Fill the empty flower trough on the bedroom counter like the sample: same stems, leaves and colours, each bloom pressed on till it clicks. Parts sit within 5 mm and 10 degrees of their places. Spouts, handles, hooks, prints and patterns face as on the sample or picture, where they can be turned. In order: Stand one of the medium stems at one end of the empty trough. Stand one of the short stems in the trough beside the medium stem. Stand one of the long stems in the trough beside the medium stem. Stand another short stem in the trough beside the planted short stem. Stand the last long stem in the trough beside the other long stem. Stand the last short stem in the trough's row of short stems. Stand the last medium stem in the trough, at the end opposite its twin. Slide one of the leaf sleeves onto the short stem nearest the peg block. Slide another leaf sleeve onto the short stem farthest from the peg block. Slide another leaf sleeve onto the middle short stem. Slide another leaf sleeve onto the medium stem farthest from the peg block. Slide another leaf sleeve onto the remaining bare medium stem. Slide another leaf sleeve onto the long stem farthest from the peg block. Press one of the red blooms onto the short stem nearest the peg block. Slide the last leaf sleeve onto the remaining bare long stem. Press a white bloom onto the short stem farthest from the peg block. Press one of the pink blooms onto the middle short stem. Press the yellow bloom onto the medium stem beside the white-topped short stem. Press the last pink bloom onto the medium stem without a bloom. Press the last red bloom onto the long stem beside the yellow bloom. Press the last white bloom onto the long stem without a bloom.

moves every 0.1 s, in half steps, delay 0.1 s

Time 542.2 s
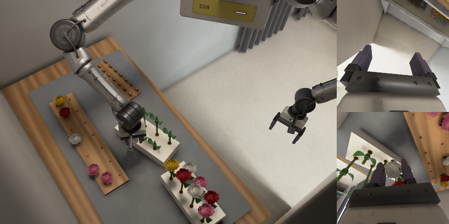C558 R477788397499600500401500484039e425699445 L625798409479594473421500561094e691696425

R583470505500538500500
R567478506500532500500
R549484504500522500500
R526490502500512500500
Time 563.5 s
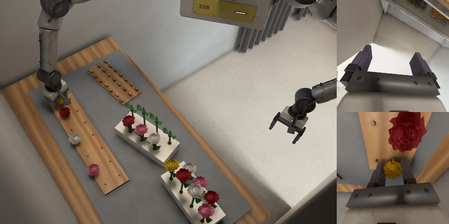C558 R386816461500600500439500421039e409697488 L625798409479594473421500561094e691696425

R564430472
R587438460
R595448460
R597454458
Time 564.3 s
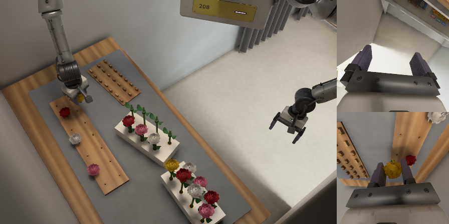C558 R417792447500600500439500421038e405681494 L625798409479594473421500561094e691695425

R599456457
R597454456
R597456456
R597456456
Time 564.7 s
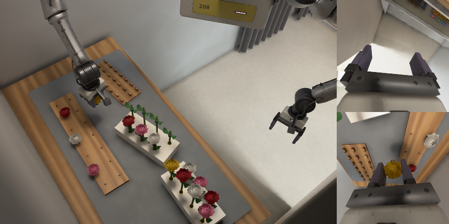C558 R437783438500600500439500421038e406682489 L625798409479594473421500561094e691696424

R599456455e508506435
R597456458e514506427
R597456456e517508422
R597456458e523510420
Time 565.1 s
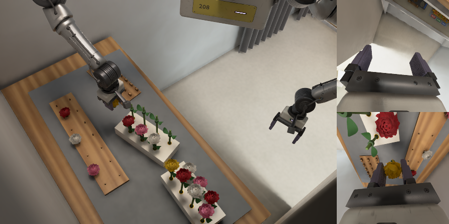C558 R456774429500600500439500421038e407683476 L625798409479594473421500561094e691696425

R597458456e529510413
R599464455e538512406
R603474455e548518402
R605486455e558520399
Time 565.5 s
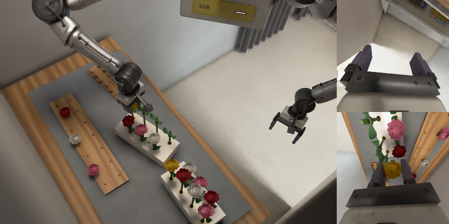C558 R476766419500600500439500421038e413686459 L625798409479594473421500561094e691696425

R604496453
R602508453
R599520457
R575530467
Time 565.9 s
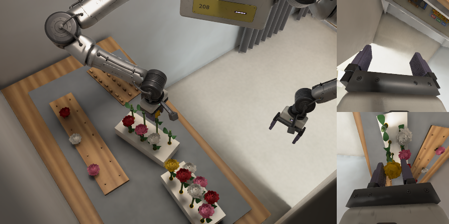C558 R497764410500600500439500421038e426691439 L625798409479594473421500561094e691696425

R550530478
R523522488
R512512495
R504506498
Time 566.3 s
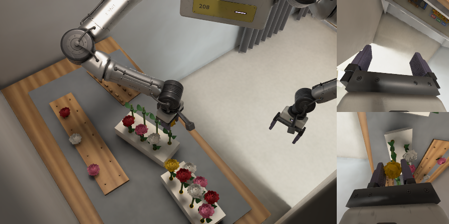C558 R509770405500600501439501421038e436697430 L625798409479594473421500561094e691696425

hold
hold
hold
hold
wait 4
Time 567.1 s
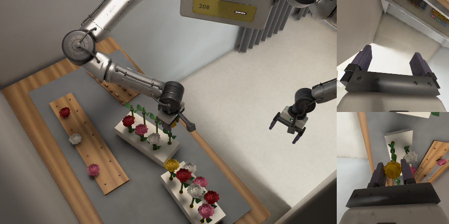C558 R510771404500600500439500421038e437697430 L625798409479594473421500562094e691696425

R502518500500500500495
R502536500
R502538502
R500526500
R500518500500500500495
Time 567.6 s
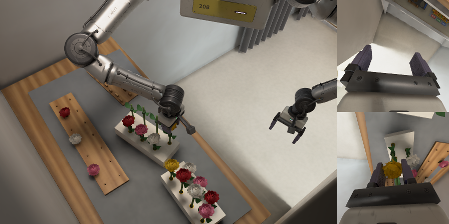C558 R510776404500600500439501421040e438700430 L625798409479594473421500561094e691696425

R500518502e506504497
R500518504500500500495
R500518504
R498520504500500500495
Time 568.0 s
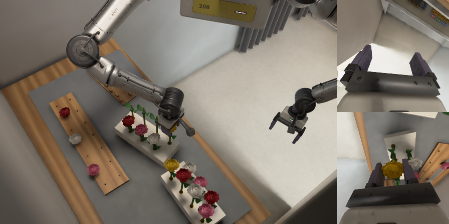C558 R510780405500600500439501421045e439702430 L625798409479594473421500561094e691695424

R498518504
R498518504
R499518506500500500505
hold
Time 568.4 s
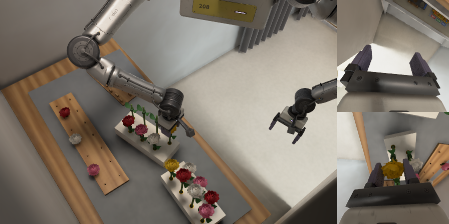C558 R510781405500600500439500420047e439702430 L625798409479594473421500562094e691695424

hold
R500508502
R500500500502500502510
R500498500500500500507
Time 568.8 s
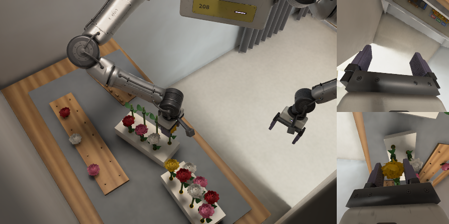C558 R510781405501600500439500420047e439703430 L625798409479594473421500562094e691696424

R500494498500500500500
hold
hold
hold
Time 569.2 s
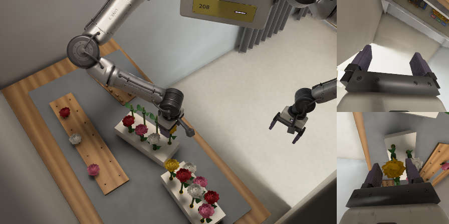C558 R510781405500600500439500420057e439702430 L625798409479594473421500561094e691695425

hold
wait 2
R500474498
R496448496
R473436488
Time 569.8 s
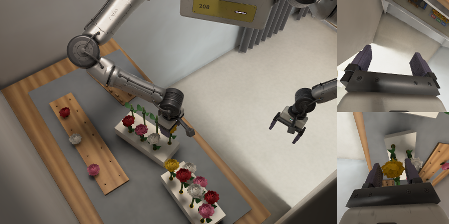C558 R510779405500600501439501420054e439702430 L625798409479594473421500562094e691695424

R446446481500500500506
R421474473
R409506466e457474536
R403530464e465486535
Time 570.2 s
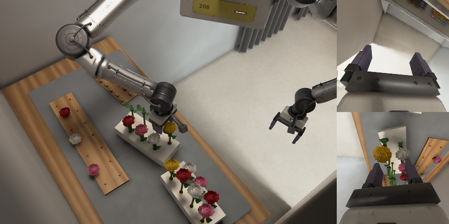C558 R501769401500600500439500420057e431694434 L625798409479594473421500562094e691695424

R403538464e471492533
R407546466
R409552466
R413556467
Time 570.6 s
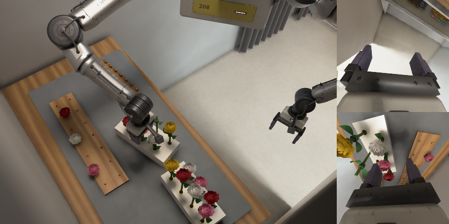C558 R481776394500600501439501420060e425692440 L625798409479594473421500561094e691696425

R413558467
R415560467
R415560467
R415560467
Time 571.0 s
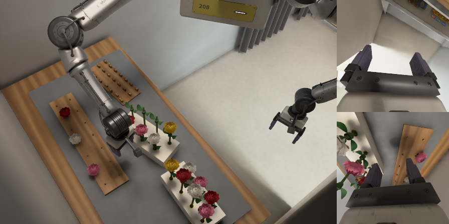C558 R463788387500600501439501420060e425696443 L625798409479594473421500561094e691696425

R415560467
R415560469e525532486
R419558469
R435546473
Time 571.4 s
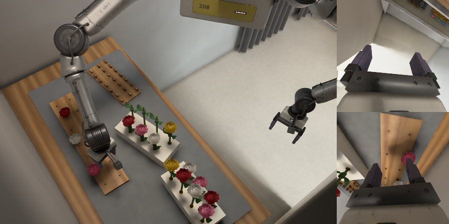C558 R445800381501600501439501420060e428703442 L625798409479594473421500561094e691696424

R456532482
R475520490
R486510495
hold
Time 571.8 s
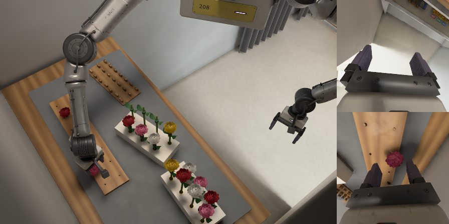C558 R435808377501600501439501420060e434709439 L625798409479594473421500561094e691696425

R498500498
hold
hold
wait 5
R500522502
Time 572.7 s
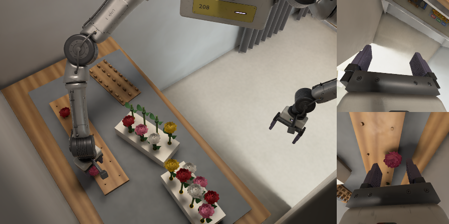C558 R434808377500600500439500420060e434709439 L625798409479594473421500562094e691696425

R498544502
R500554504
R500544500498500500500
R500524500
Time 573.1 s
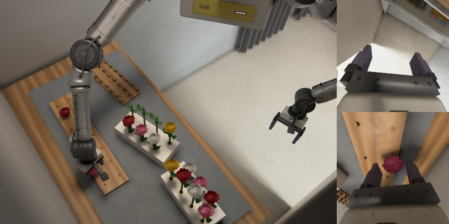C558 R434815377500600501439501420060e439715438 L625798409479594473421500561094e691696425

R500510500
hold
R500500500500500500497
R500500500500500500496
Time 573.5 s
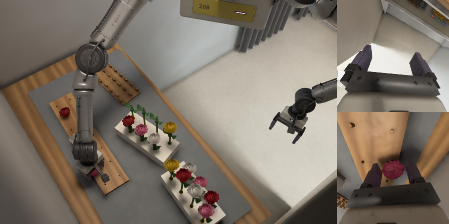C558 R434818377500600500439500420060e442718438 L625798409479594473421500561094e691696425

hold
hold
R500500500500500500497
hold
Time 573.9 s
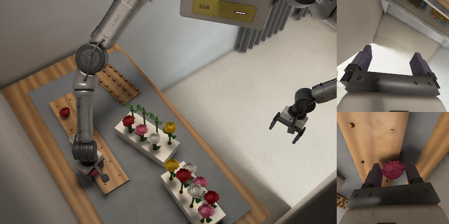C558 R434818377500600500439500420053e442718438 L625798409479594473421500562094e691696425

R500500500500500500497
hold
R500500500500500500497
hold
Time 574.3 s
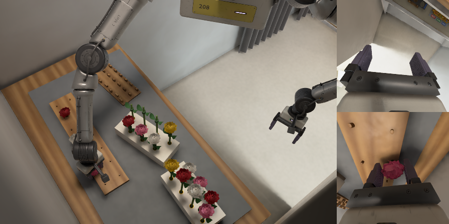C558 R434818377500600500439500420049e442718438 L625798409479594473421500561094e691696425

hold
R500500500500500500497
hold
hold
R500500500500500500497
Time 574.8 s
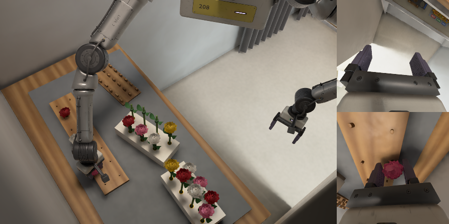C558 R434818377500600500439500420046e442718438 L625798409479594473421500561094e691696425

R500494500
R502470502
R505440510500500502497e443444515
R517422531e422424531
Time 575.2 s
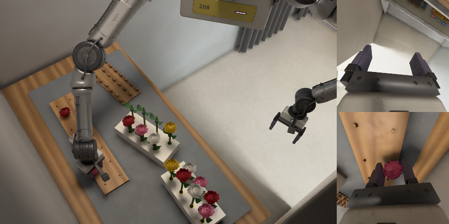C558 R434815377500600500440500420042e440716438 L625798409479594473421500561094e691696425

R533422555e420424545
R547426574502500498497e426432553
R551426580
R551426580
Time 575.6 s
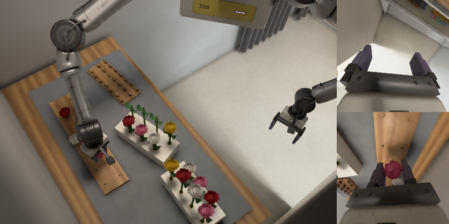C558 R441799389499600500440499420040e424701447 L625798409479594474421500562094e691695424

R551426580
R551428582500500500497
R551430582500500500496
R554438586502500500508
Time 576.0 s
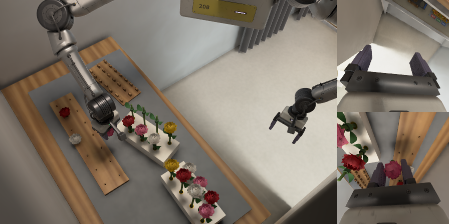C558 R451784405499600499439499420038e415691459 L625798409479594473421500562094e691695424

R556448590e480478544
R560460593502500498508e483484540
R560470595
R551480580
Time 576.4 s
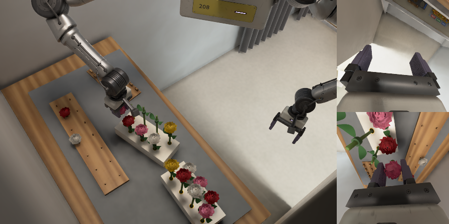C558 R463774423500600500439500420037e410686469 L625798409479594473421500562094e691696425

R537486559500500500508
R521492532
R512496519
R505500508500500500508
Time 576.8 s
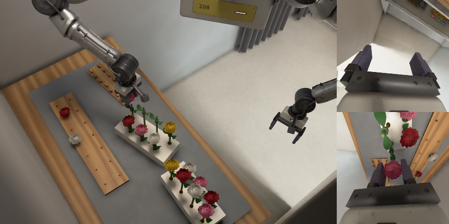C558 R470771434500600499439500420039e409687473 L625798409479594473421500561094e691696425

R502500502500500500508
R500500500500500500508
R500500498500498500508
R500500500500500500508
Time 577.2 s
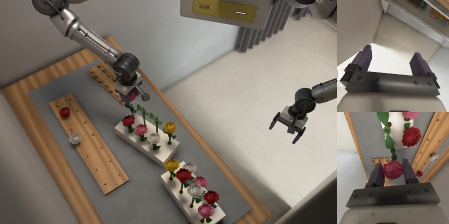C558 R470771435500600500439500420045e409687473 L625798409479594473421500561094e691696425

R500500500500500500508
R500500500500500500508
R500500500500500500508
R500500500500500500508
R500500500500500500508
hold
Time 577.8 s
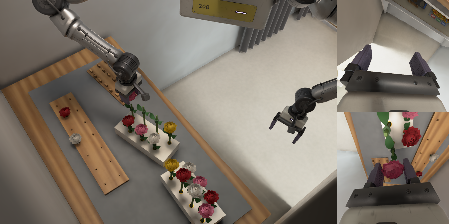C558 R470771435500600500440500420049e409687473 L625798409479594473421500562094e691696425

R500500500500500500508
R500502500500500500505
R500516498
R502534498
R502536498
R502526500
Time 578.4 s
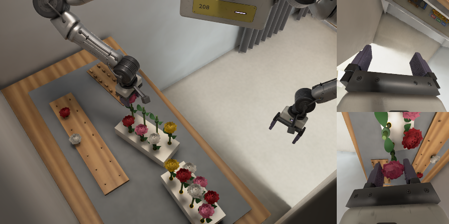C558 R471775434500600500440500420049e409689472 L625798409479594473421500561094e691696425

R498518500
R498518502
R500518504
R500518504
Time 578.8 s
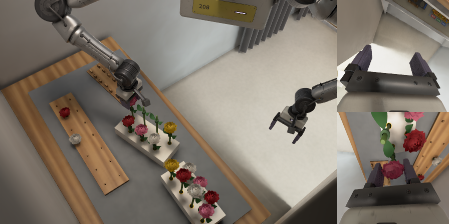C558 R471779435500600500440500420048e410691471 L625798409479594473421500561094e691696425

R500518504
R500518504
R501518506
hold
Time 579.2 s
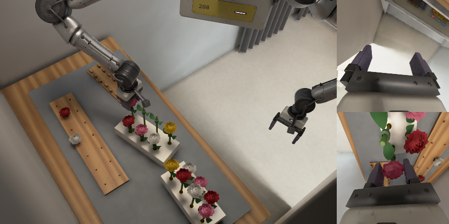C558 R471781435500600499440499420048e411693471 L625798409479594473421500562094e691696425

hold
R500508502
R498500500502500500510e499492494
R498500500502500500506
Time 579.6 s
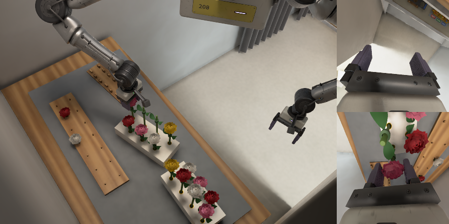C558 R470781435500600499440499420048e411693471 L625798409479594473421500562094e691696424

R500500500
hold
hold
hold
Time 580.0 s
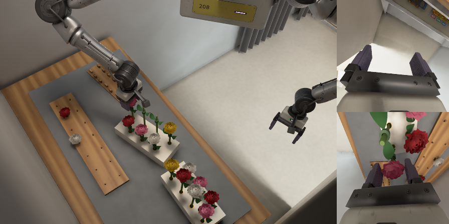C558 R470781435500600500440500420054e411692470 L625798409479594473421500561094e691696424

hold
hold
hold
hold
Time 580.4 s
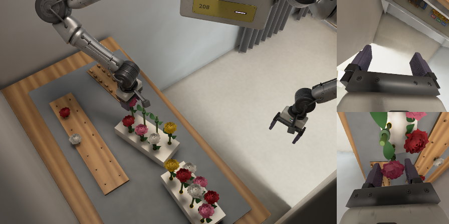C558 R470781435500600500440500420054e411692470 L625798409479594473421500561094e691695424

hold
R500470498
R494442501500500500506
R464436503
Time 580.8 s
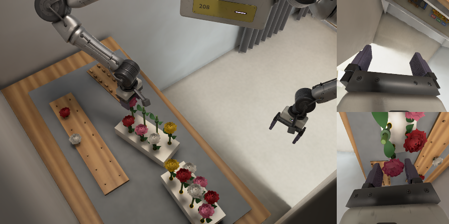C558 R471777435500600500440500420054e410691471 L625798409479594473421500562094e691696425

R433456510
R407490514
R395522515
R393546513
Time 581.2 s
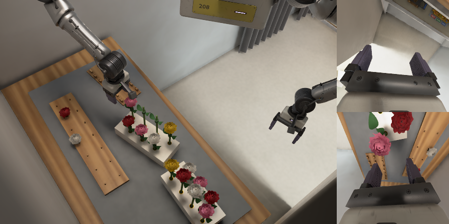C558 R456771437500600500440500420060e406682483 L625798409479594473421500562094e691695424

R397556513
R401560513
R401560513
R401562515e500502500
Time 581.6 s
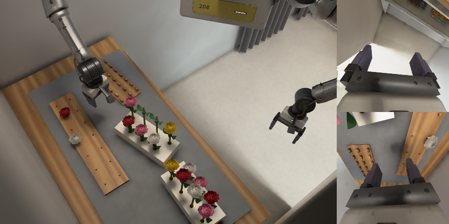C558 R435782439501600500440500420060e405681492 L625798409479594473421500561094e691695424

R401562515
R401562511
R403562512
R403562512
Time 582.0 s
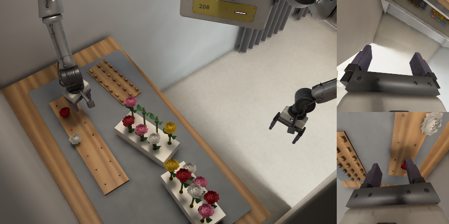C558 R415795442501600500440500420060e406683491 L625798409479594473421500561094e691696425

R405558512
R423548511
R444534507
R468520505
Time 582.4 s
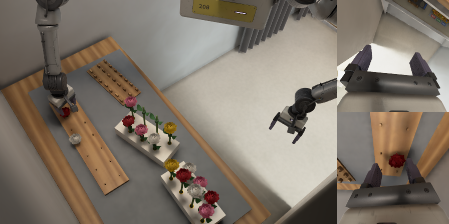C558 R397806445500600500439500420060e407689486 L625798409479594473421500561094e691696425

R484510501
R494504501
hold
hold
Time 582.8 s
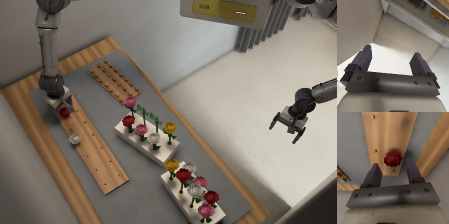C558 R394808445500600500440500420060e408692485 L625798409479594473421500561094e691696425

hold
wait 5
R500522502
R500542502
R502552500
